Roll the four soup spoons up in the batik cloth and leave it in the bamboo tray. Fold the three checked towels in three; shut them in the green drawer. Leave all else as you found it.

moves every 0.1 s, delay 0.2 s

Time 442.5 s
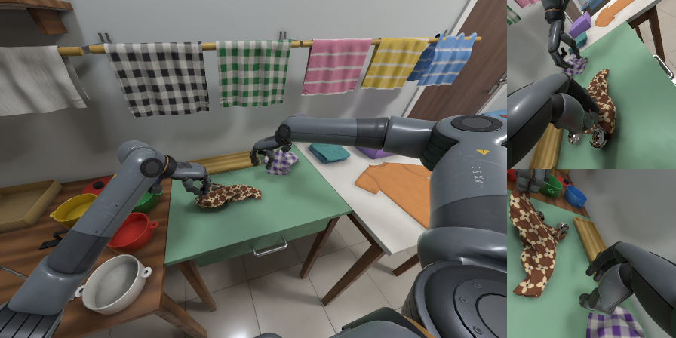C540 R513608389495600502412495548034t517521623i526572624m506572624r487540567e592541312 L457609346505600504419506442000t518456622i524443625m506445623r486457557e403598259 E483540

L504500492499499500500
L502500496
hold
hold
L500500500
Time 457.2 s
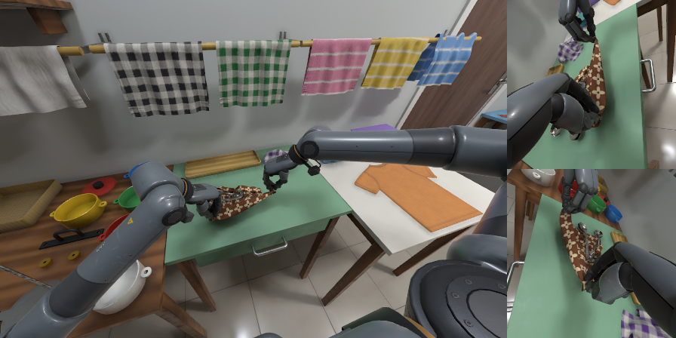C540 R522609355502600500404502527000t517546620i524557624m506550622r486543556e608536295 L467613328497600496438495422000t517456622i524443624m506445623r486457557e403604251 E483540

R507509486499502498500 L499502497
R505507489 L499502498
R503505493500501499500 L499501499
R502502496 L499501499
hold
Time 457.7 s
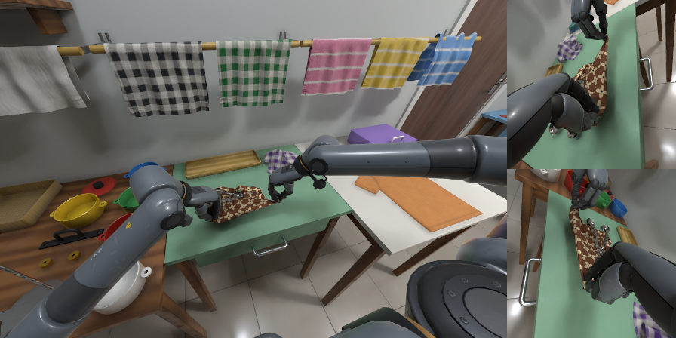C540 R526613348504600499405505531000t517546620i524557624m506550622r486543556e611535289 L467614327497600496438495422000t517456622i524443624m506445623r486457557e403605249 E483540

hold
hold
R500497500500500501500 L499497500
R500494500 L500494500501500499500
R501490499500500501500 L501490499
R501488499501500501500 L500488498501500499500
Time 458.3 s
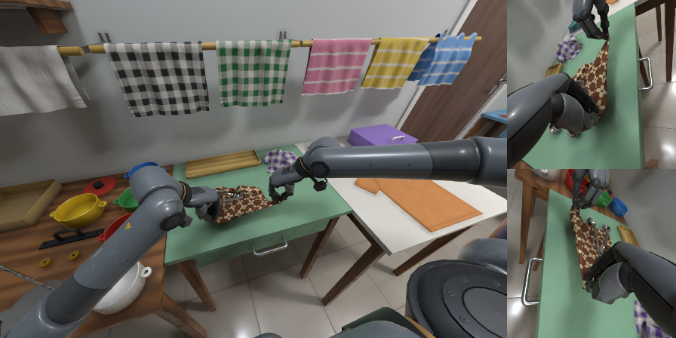C540 R526613347504600499405505532000t517546620i524557624m506550622r486543556e612535288 L467614326497600496438495422000t517456622i524443624m506445623r486457557e402605249 E483540

R500487498501500502500 L500486499502500499500
R500486498 L501486499502500499500
R501486498500500502500 L501486498502500499500
R501487498501500502500 L500487498502500498500
R501487498501500502500 L500487498
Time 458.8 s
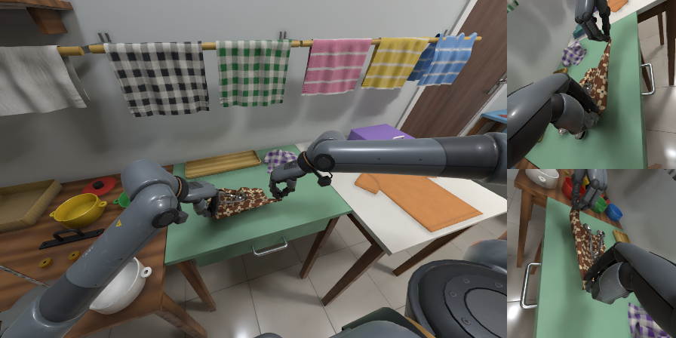C540 R526607346502600500405502532000t517546620i524557624m506550622r486543556e613533285 L467607326499600499438499422000t517456622i524443624m506445623r486457557e402604250 E483540

R501487498 L501487497501500499500
R501487498500500501500 L501486497
R501487498500500502500 L500487497501500499500
R501487498 L500486497
R501487497500499501500 L500487497501500499500
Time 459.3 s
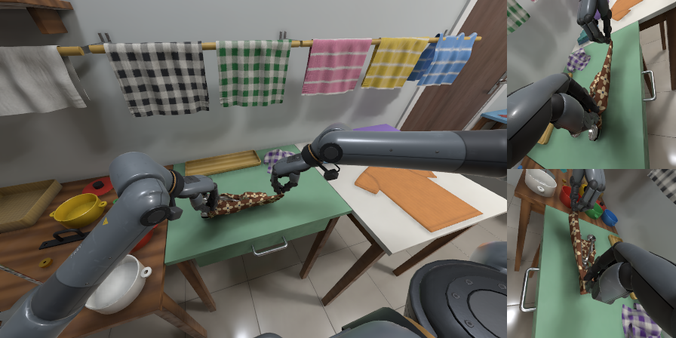C540 R527600345498600501405498532000t517546620i524557624m506550622r486543556e614531281 L468600325501600502438502422000t517456622i524443624m506445623r486457557e402603252 E483540

R501488497501499501500 L501488497
R502490498500500501500 L501490497501500499500
R501492498500500501500 L500492498
R501495499 L500494499
R500497499
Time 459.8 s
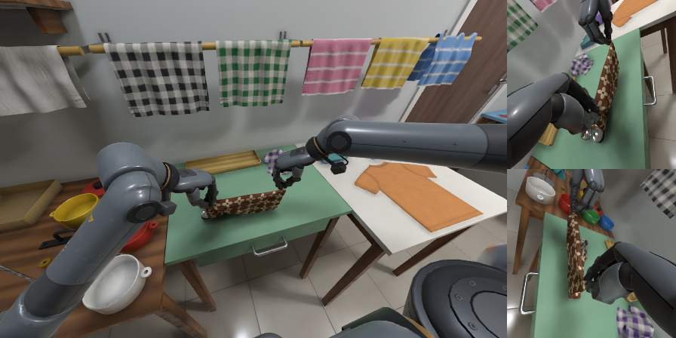C540 R527593344496600502405495531000t517546620i524557624m506550622r486543556e615529277 L468594324503600504438505422000t517456622i524443624m506445623r486457557e402601253 E483540

hold
hold
hold
hold
hold
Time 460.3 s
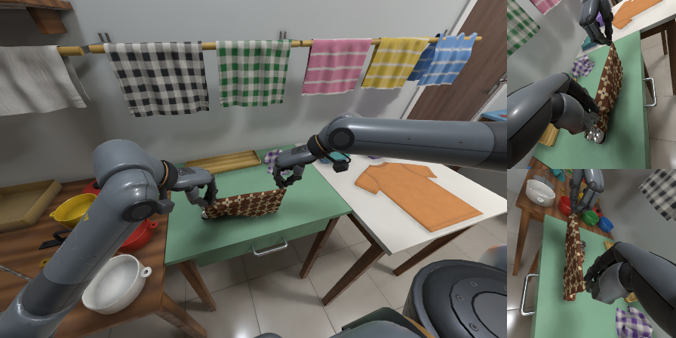C540 R527592344495600502405495531000t517546620i524557624m506550622r486543556e615529276 L468592323503600504438505422000t517456622i524443624m506445623r486457557e402601254 E483540

hold
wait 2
R500498501 L499497500501499500500
R500495502500500501500 L499495501501499499500
R500493503501500502500 L499493503501500499500
R500491504 L499491503501500499500
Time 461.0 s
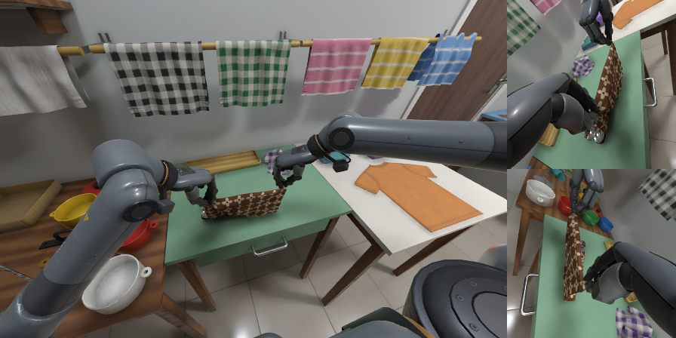C540 R527591344495600502405495531000t517546620i524557624m506550622r486543556e615529277 L468592323503600504438506421000t517456622i524443624m506445623r486457557e402601254 E483540

R499490504500500502500 L498490503502500499500
R499490504500500502500 L498490503502500499500
R499490504501500502500 L499490504501500499500
R499490503 L499490504501500498500
R500490504501500502500 L498490503502500498500
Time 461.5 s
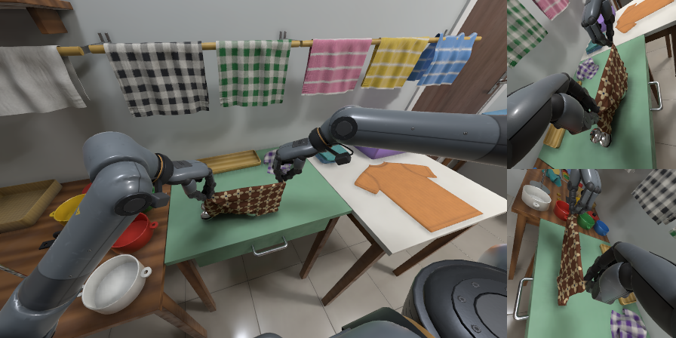C540 R527587346491600503405491531000t517546620i524557624m506550622r486543556e615529276 L467587325505600507439509422000t517456622i524443624m506445623r486457557e402599256 E483540

R500490504 L498490503502500499500
R499490503500500502500 L499489503502500499500
R499490503500500502500 L499489503
R500490503 L499490502501500499500
R500489503501500501500 L499490502501500499500
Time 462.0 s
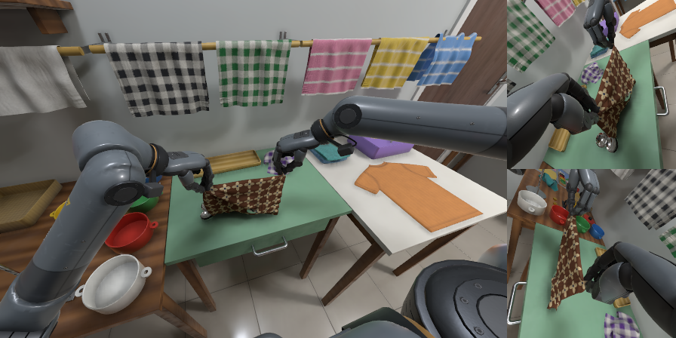C540 R526581348488599504406487531000t517546620i524557624m506550622r486543556e615528276 L467582327508599510439513422000t517456622i524443624m506445623r486457557e402598258 E483540

R499489502501500502500 L498490503501500499500
R499490503 L498489503501500499500
R499490503500500501500 L499489502
R499490503500500501500 L499490502501500500500
R500490502 L499491502501500499500
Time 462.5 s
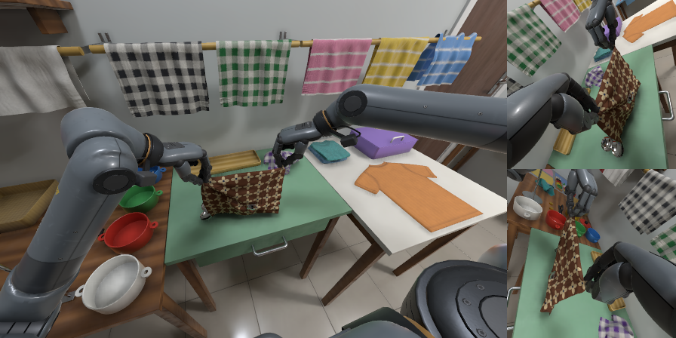C540 R526576349485599505406484531000t517546620i524557624m506550622r486543556e615528276 L466576329510599512439515422000t517456622i524443624m506445623r486457557e402596261 E483540

R500492502500500501500 L499491502501500499500e503499504
R500494502 L499493501
R500495501 L500496501501500500500
L500498500
R500499500501500500500
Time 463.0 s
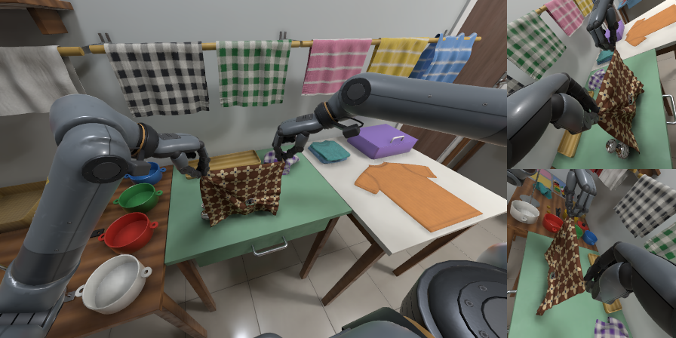C540 R525571351484599505407483531000t517546620i524557624m506550622r486543556e615528277 L466572330511599513439517422000t517456622i524443624m506445623r486457557e403594263 E483540

hold
hold
hold
hold
hold
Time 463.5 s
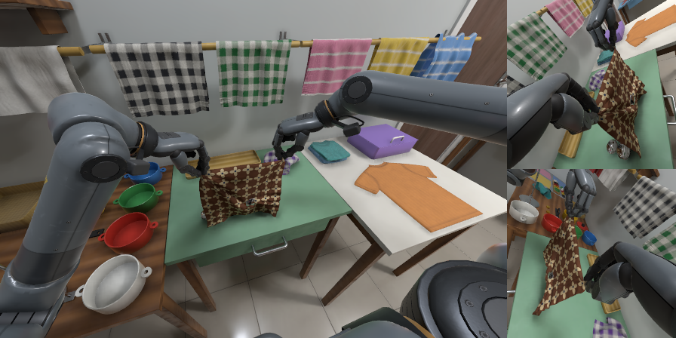C540 R525570351484598506407482531000t517546620i524557624m506550622r486543556e615528277 L466571330511598514439518423000t517456622i524443624m506445623r486457557e403594263 E483540

hold
hold
hold
hold
hold
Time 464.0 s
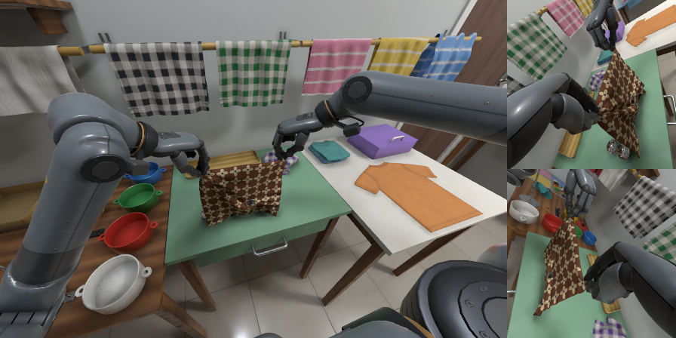C540 R525570351484598506407483531000t517546620i524557624m506550622r486543556e615528277 L466571330511598514439518423000t517456622i524443624m506445623r486457557e403594263 E483540

hold
hold
hold
hold
hold
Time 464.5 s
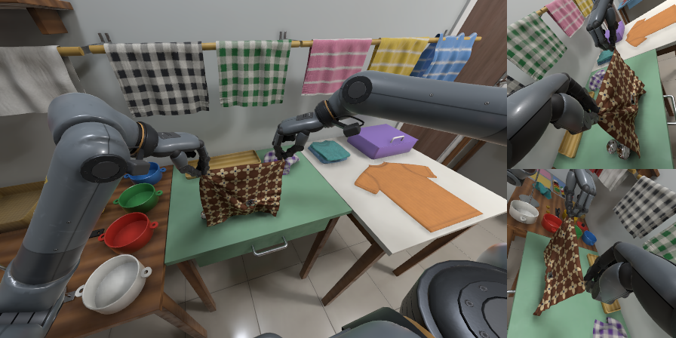C540 R525570351484598506407483531000t517546620i524557624m506550622r486543556e615528277 L466571330511598514439518423000t517456622i524443624m506445623r486457557e403594263 E483540

hold
hold
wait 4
R499500504502500500500 L499500504501500501500
R498500509504500500500 L498500509503500502500
R497500514506500501500 L498499515506500503500
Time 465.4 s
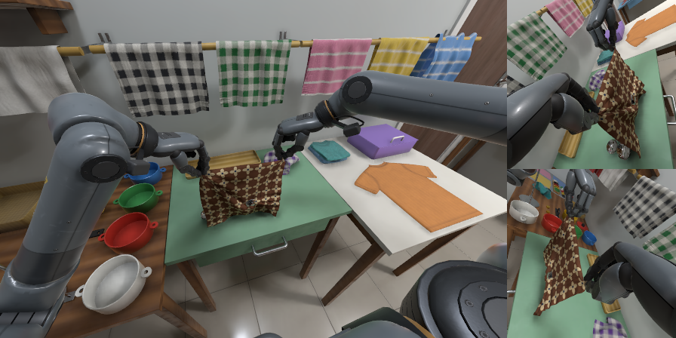C540 R525570351484598506407483531000t517546620i524557624m506550622r486543556e615528277 L466571330511598514439518423000t517456622i524443624m506445623r486457557e403594263 E483540

R497500518508501501500 L498499519507499504500
R498500520509501500500 L498500520508499505500
R498500520509500500500 L498500520508499505500
R498500520509500501500 L499500521508500505500
R499500521509501501500 L500500521508500505500
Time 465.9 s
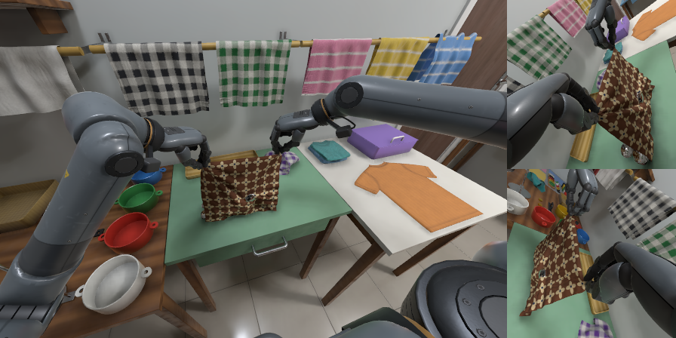C540 R524571359483597518407479529000t517546620i524557624m506550622r486543556e614528280 L465571339504597524438521424000t517456622i524443624m506445623r486457557e403592265 E483540

R500500521509501501500 L501500520508500504500
R500500520509501502500e497499505 L501500520508499503500
R500500520508501503500 L501500520508500503500
R501499521507501503500 L501500520507500502500
R502501521507501502500 L501500521507500502500
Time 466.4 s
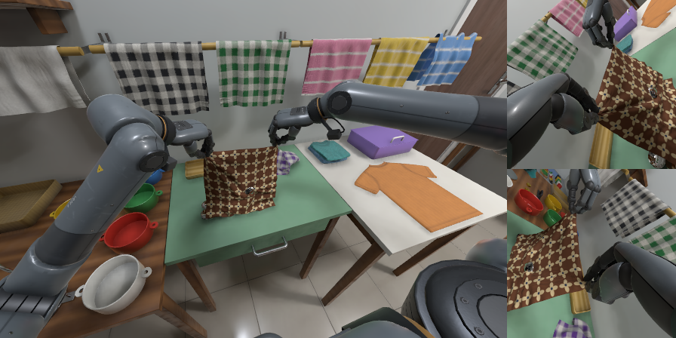C540 R524571371482593533407473526000t517546620i524557624m506550622r486543556e612529284 L464571351496593537437527427000t517456622i524443624m506445623r486457557e404590267 E483540

R503500521507501502500 L503501521507500502500
R503500520507501503500 L504501520507500502500
R504500520507501503500 L504500520507500502500
R505500520507501503500 L505500520508500502500
R506501520507502503500 L506500519508500502500
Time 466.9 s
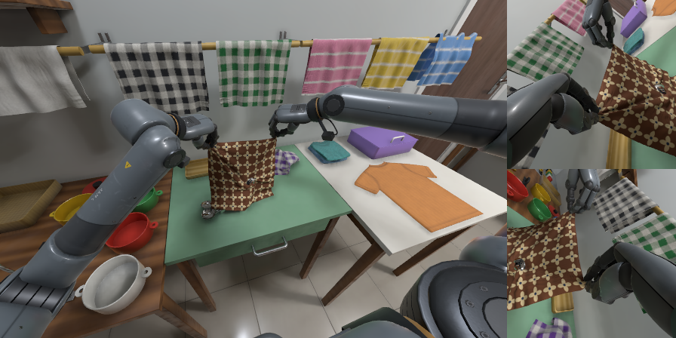C540 R525570383479587545409465524000t517546620i524557624m506550622r486543556e611530287 L466571363493587549435533431000t517456622i524443624m506445623r486457557e406589269 E483540

R509500519508502503500 L509501518508500502500
R511500517508501504500 L512500517509500502500
R513500515506501503500 L515500515507500502500
R516501515504502502500 L516500514504500501500
R517501514502502502500 L517500513503500501500
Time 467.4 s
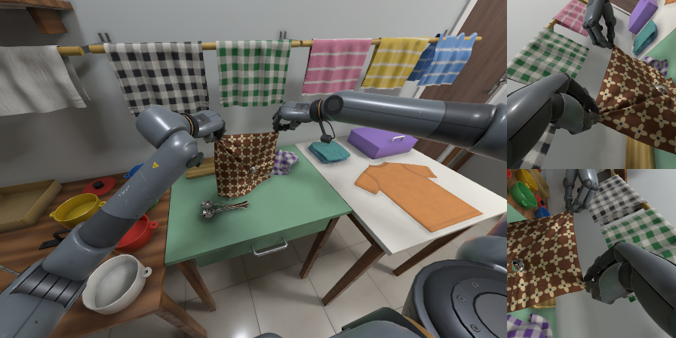C540 R529570394475578557412457521000t517546620i524557624m506550622r486543556e610532290 L470571374489579561434540436000t517456622i524443624m506445623r486457557e411590272 E483540

R518501512502501502500 L517500512503500501500
R518500511502501502500 L518501511503500500500
R519500511502501502500 L519501510503500500500
R519501511502501502500 L519501510502500501500
R520501510502502501500 L520501509502500501500
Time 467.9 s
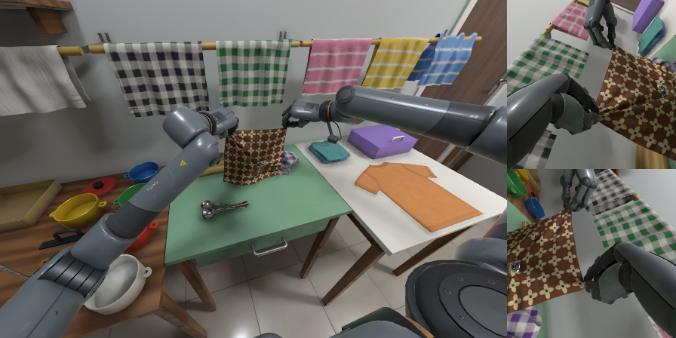C540 R538571401474574562414453520000t517546620i524557624m506550622r486543556e610535290 L479571381488575565433543439000t517456622i524443624m506445623r486457557e418589277 E483540

R520501509501502501500 L520501508502500500500
R520501509501501501500 L520500508503500500500
R519501507501501501500 L518500507
R517501506501501502500 L516501505502500501500e508494506
R513500504 L513501503e502491505
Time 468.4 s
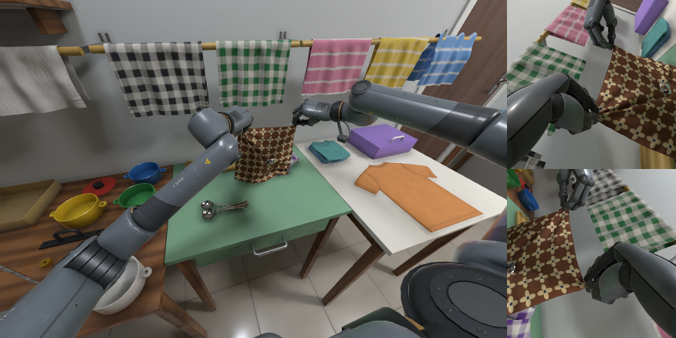C540 R549571407474571565416450521000t517546620i524557624m506550622r486543556e611537290 L490572386487572568433544440000t517456622i524443624m506445623r486457557e426587282 E483540

R508500503501500500500e502507500 L508500502e499492504
R504500501 L503500501
hold
hold
hold
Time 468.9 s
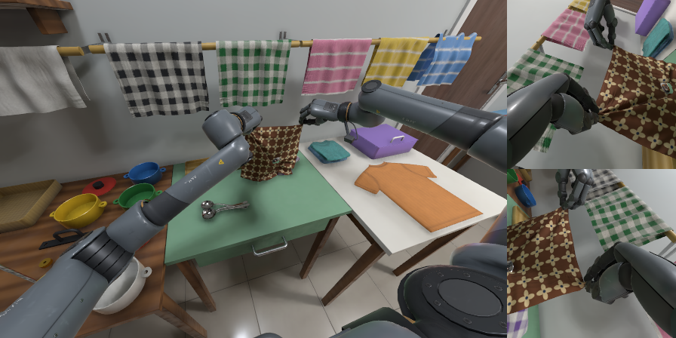C540 R555572409474570566417449521000t517546620i524557624m506550622r486543556e612540290 L495572388486571569433545441000t517456622i524443624m506445623r486457557e428584284 E483540

hold
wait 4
R499496501 L500495501
R499492502 L499491502501500500500
R500489502 L499489501500500500500
R501490499499500500500 L500490499498500500500
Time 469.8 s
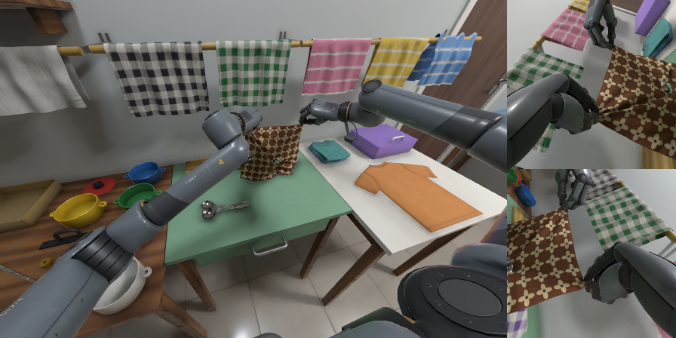C540 R555571409474570566417449521000t517546620i524557624m506550622r486543556e612540290 L495572389486571569433545441000t517456622i524443624m506445623r486457557e428584284 E483540

R502498493497500499500 L502498493496500499500
R503507488495500498500 L504507488495500498500
R504512486494500498500 L504512486495500498500
R505513486494500498500 L504513486494500498500
R504513486494500498500 L503513486494500498500
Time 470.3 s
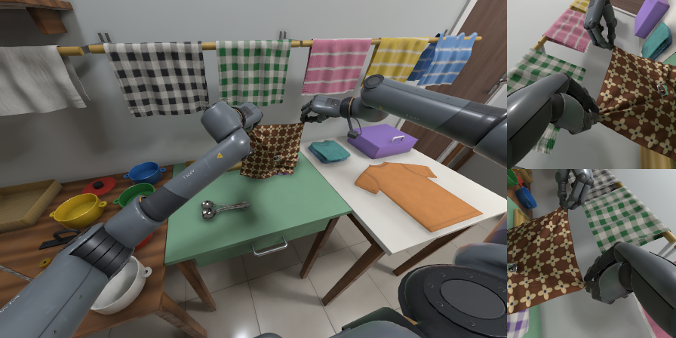C540 R556570407474573563416451523000t517546620i524557624m506550622r486543556e612538289 L496570386487574566433543439000t517456622i524443624m506445623r486457557e428582285 E483540

R504513486494500498500 L504513486494500498500
R503514486493500498500 L503514487493500498500
R504514487493500498500 L504514488493500498500
R504515488494500498500 L504514488494500499500
R504515488494500498500 L504514488494500499500
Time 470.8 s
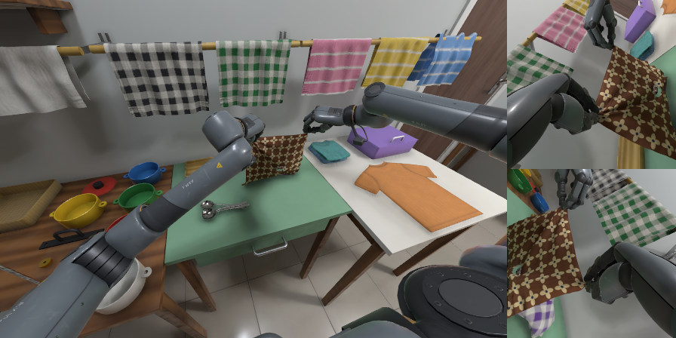C540 R558577399477581554415457529000t517546620i524557624m506550622r486543556e614536285 L498578379490581557435538435000t517456622i524443624m506445623r486457557e428587283 E483540

R503514488494500498500 L503514488493500498500
R503514488494500498500 L503515487493500498500
R503514487493499498500 L503515487494500498500
R504514487493500498500 L504514488494500498500
R505514487494500498500 L504514488494500498500
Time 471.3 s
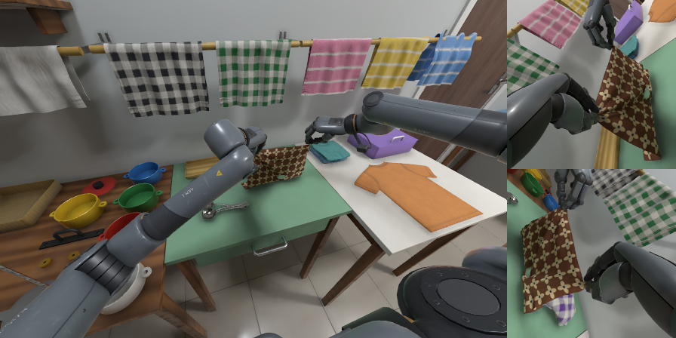C540 R560585392480587545413463533000t517546620i524557624m506550622r486543556e614535282 L501586372493588547436532430000t517456622i524443624m506445623r486457557e428590280 E483540

R504514487495500498500 L504514487494500499500
R503514487495500498500 L503514486495500499500
R504514487495500499500 L503513486495500499500
R504513486495500499500 L504513487495500498500
R504513486495500498500 L504514487495500498500
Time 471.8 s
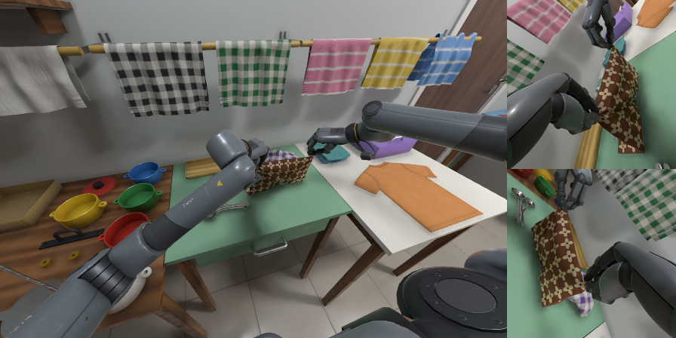C540 R562594385483592535412470537000t517546620i524557624m506550622r486543556e615533280 L503594364496593538437527427000t517456622i524443624m506445623r486457557e428595277 E483540

R504513486495500498500 L504514487495500499500
R504513486495499498500 L504514487495500499500
R504513487495499499500 L504513486495500498500
R504513487495500499500 L504513486495500498500
R504512487495500498500 L504512488495500499500
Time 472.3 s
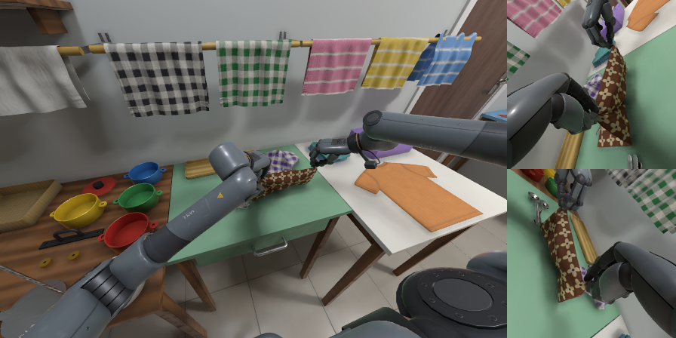C540 R565601377486595526411476539000t517546620i524557624m506550622r486543556e616532278 L505601357499596529438522425000t517456622i524443624m506445623r486457557e428599274 E483540

R503511488495500498500 L503511489495500499500
R502508492 L502508491
R502505495498500500500 L502505494498500500500
R501502497
L500501499
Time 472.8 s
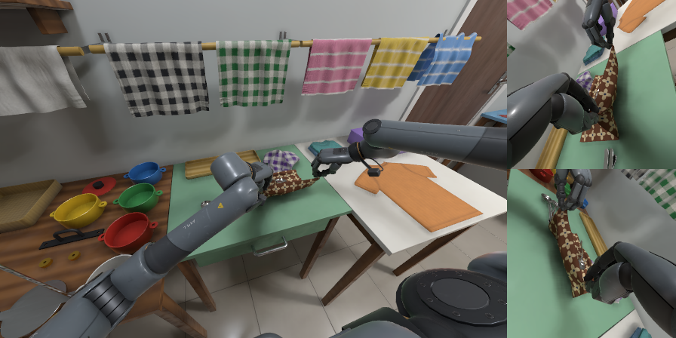C540 R566607370488598518411481541000t517546620i524557624m506550622r486543556e616531276 L507608350501598521438518424000t517456622i524443624m506445623r486457557e429603271 E483540

hold
hold
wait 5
R501503497 L501503497499500499500
R502507493499499499500 L502506494499501499500
R503510490498498499500 L503510490498502499500
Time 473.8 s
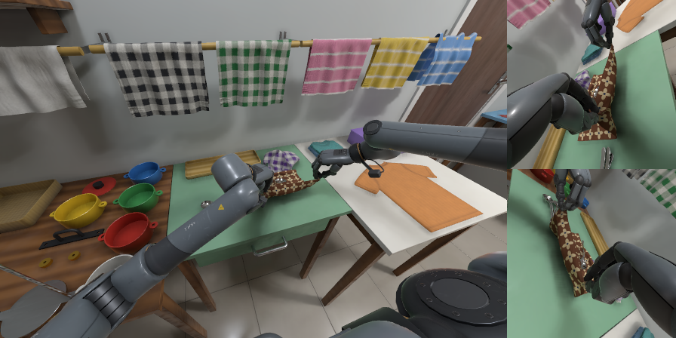C540 R567608370488598517411481541000t517546620i524557624m506550622r486543556e616531276 L507608349501598520438516423000t517456622i524443624m506445623r486457557e429603271 E483540

R504513488497497499500 L503513488497502500500
R504514487497497499500t503516493 L503514487497502499500e496504494
R504514487497498499500 L504514487497502499500
R504514486497498498500 L504514487497502499500
R504514486497497498500m500494497 L504514486497502499500
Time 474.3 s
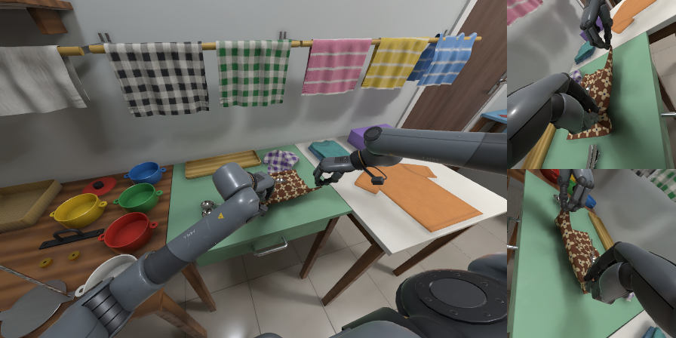C540 R568614364489598513409484538000t517546620i524557624m506550622r486543556e616531276 L509614344503599516436514424000t517456622i524443624m506445623r486457557e427605268 E483540

R504513486497497499500 L504514486497502499500
R504513486497497500500t503516492 L504514486497503500500
R504514486497497499500 L504514487497503500500
R504514486498497499500 L504513487497503499500
R503512487498497499500 L503513487498503499500
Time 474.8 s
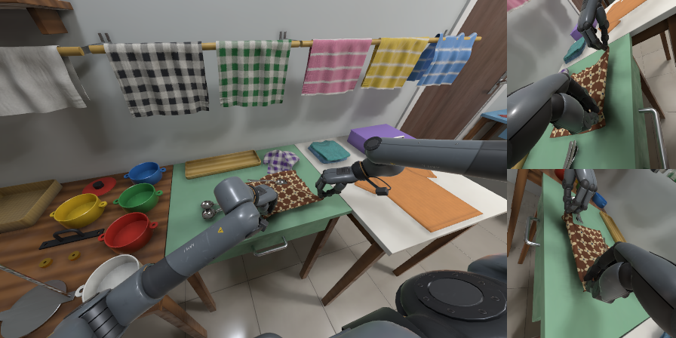C540 R571621357490599507407488535000t517546621i524557624m506550622r486543556e616531275 L511622336505599511433511427000t517456622i524443624m506445623r486457557e426609263 E483540

R503510489 L503511488499502500500
R502508492499498500500 L502508491499502500500
R502506494 L502505494
R501503497499499500500 L501503497
L500501499499500500500
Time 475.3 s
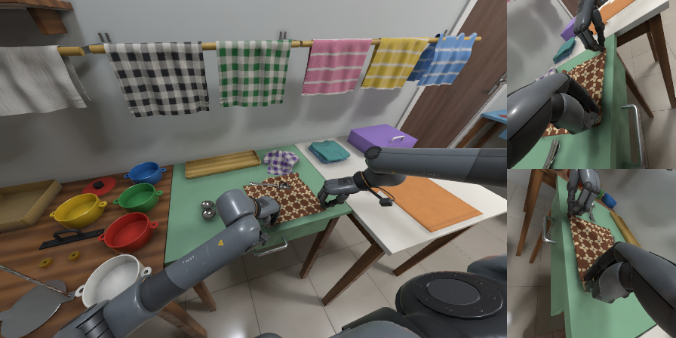C540 R572628350491600504405491531000t517547621i524557624m506550622r486543556e617532275 L513628330506600507430509430000t517456622i524443624m506445623r486457557e425611260 E483540

hold
hold
R501499499498500499500 L500499500498500499500
R501499499495500498500 L501498499495500498500
R501498498492500497500 L501498497492500498500
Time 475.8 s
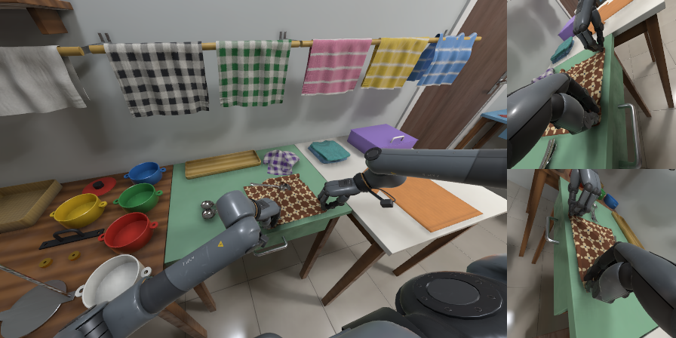C540 R573629349491600503405491530000t517547620i524557624m506550622r486543556e617532275 L514629329506600506429509430000t517456622i524443624m506445623r486457557e425612259 E483540

R501498497491500497500 L501498497490500497500
R501498497490500497500 L500498497489500497500
R501498497490500496500 L501498496490500497500
R501499498492500497500 L501499497492500498500
R500499498495500498500 L500499498495500499500
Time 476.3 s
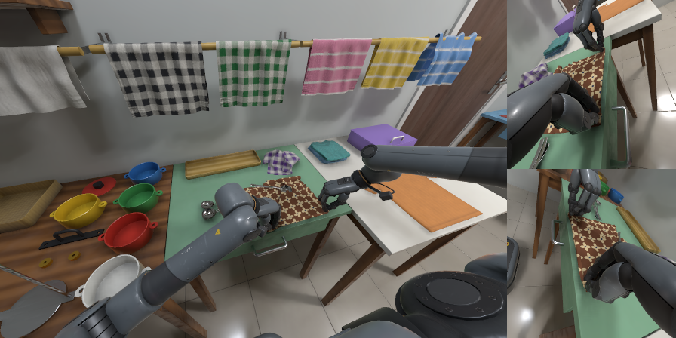C540 R573628348495599488405499531000t517547620i524557624m506551622r486543556e616534277 L514628327511599491430501429000t517456622i524443624m506445623r486457557e427611261 E483540

R500499499 L500499500498500499500
R500499499499500500500 L500500500
hold
hold
hold
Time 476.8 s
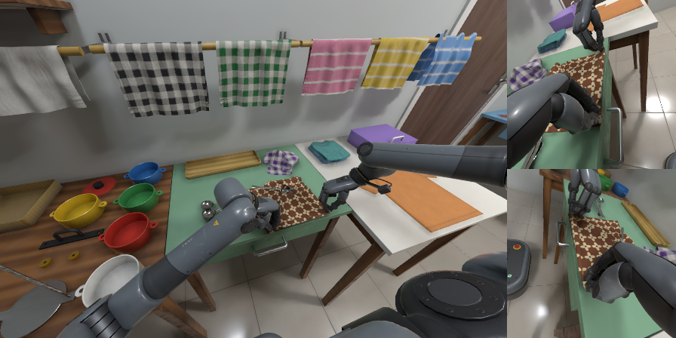C540 R574627346499598480405505531000t517547620i524557624m506551622r486543556e616535279 L515628327513598483430498429000t517456622i524443624m506445623r486457557e428611262 E483540

Rt502508496i499492497m500499499r500499502 Lt502489495i499507497m500505497r500501502
R500500500t500492501i500502499m500509501r500499505 Lt500505500i500497499m500495500r500503506
Rt500481503i501509500m500516502r500497507 Lt500516501i501490500m500488501r500501507
Rt500479503i501510500r500498508 Lt499519502i501489501m500487501r500502507
Ri501508501m500508502 Lt499513502m500492501r500501505
Rt500495501m500503501 Li500497500
